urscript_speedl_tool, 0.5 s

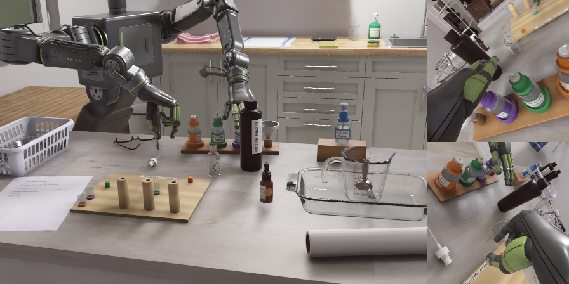R -137 403 1249, 3 99 -15, 97 0 24, 12, tips 15 28 125, 15 65 126, 6 44 74, -10 41 66, -22 39 60. L 60 448 1422, 2 99 -15, -7 15 99, 29, tips 56 -104 74, 27 -143 97, 5 -153 102, -17 -145 97, -40 -122 85. Base. Camera 512, -1 32 95, 100 3 0

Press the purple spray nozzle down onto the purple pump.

speedl(in_tool([-0.083, -0.204, 0.077, 0.00, 0.00, 0.00]), a=5) # right
rq_move(223) # right
set_thumb([0.000, 0.000, 0.000]) # right
set_index([0.000, 0.000, 0.000]) # right
set_middle([0.000, 0.000, 0.000]) # right
set_ring([0.000, 0.000, 0.000]) # right
set_little([0.000, 0.000, 0.000]) # right
speedl(in_tool([0.002, 0.001, 0.000, 0.00, 0.00, 0.00]), a=5) # left
rq_move(177) # left
set_thumb([0.000, 0.000, 0.000]) # left
set_index([0.000, 0.000, 0.000]) # left
set_middle([0.000, 0.000, 0.000]) # left
set_ring([0.000, 0.000, 0.000]) # left
set_little([0.000, 0.000, 0.000]) # left
set_base([0.000, 0.000, 0.000])
